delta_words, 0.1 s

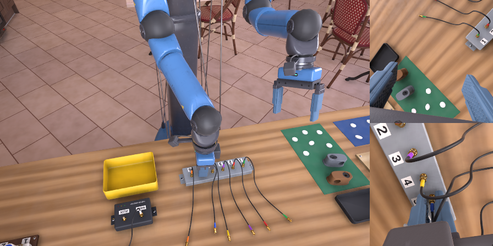R 51 650 428, 0 100 0, 5 0 -100, 14. L 301 454 488, 5 91 -42, -65 35 67, 94. Camera 688, -1 71 70, 100 1 0

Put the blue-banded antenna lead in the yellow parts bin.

R right 0 cw 24 L right 0
